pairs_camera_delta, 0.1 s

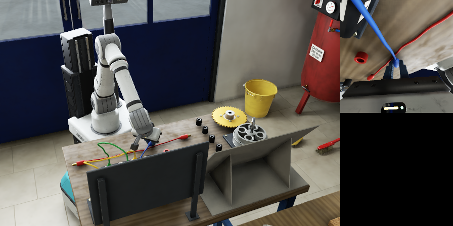R -81 124 1543, 15 45 88, -93 -23 27, 15. Base. Camera 1030, 3 -81 -59

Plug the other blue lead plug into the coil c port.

position x=-1 y=-9 z=-7 rotation rx=-1.4 ry=-0.5 rz=-1.0 grip=-15 | base forward=+0 left=+0 turn_left=+0.0
